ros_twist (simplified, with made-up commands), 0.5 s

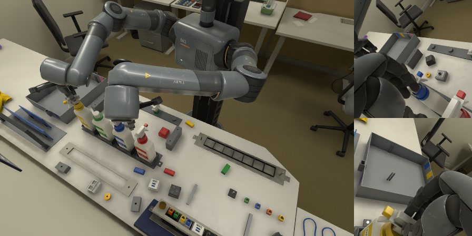R 669 -236 251, 0 0 -100, -25 -97 0, 9, tips 17 33 124, 24 58 125, 6 59 125, -13 42 59. L 609 100 315, 1 -2 -100, 24 97 -2, 36, tips 17 -21 124, 26 -73 125, 6 -73 124, -13 -40 66. Base. Camera 755 463 794, -45 -41 -79, -67 74 0

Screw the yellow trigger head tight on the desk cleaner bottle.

right_twist: {linear: {x: 0.000, y: 0.000, z: 0.001}, angular: {x: -0.01, y: -0.01, z: -0.07}}
right_gripper: {position: 0.000}
right_thumb: {thumb_x: 0.000, thumb_y: 0.004, thumb_z: -0.001}
right_index: {index_x: 0.000, index_y: -0.003, index_z: 0.000}
right_middle: {middle_x: 0.000, middle_y: -0.001, middle_z: -0.002}
right_ring: {ring_x: 0.000, ring_y: 0.000, ring_z: -0.004}
left_twist: {linear: {x: 0.000, y: 0.000, z: 0.000}, angular: {x: 0.00, y: 0.00, z: 0.00}}
left_gripper: {position: 0.036}
left_thumb: {thumb_x: 0.000, thumb_y: 0.000, thumb_z: 0.000}
left_index: {index_x: 0.000, index_y: 0.000, index_z: 0.000}
left_middle: {middle_x: 0.000, middle_y: 0.000, middle_z: 0.000}
left_ring: {ring_x: 0.000, ring_y: 0.000, ring_z: 0.000}
cmd_vel: {linear: {x: 0.000, y: 0.000}, angular: {z: 0.000}}
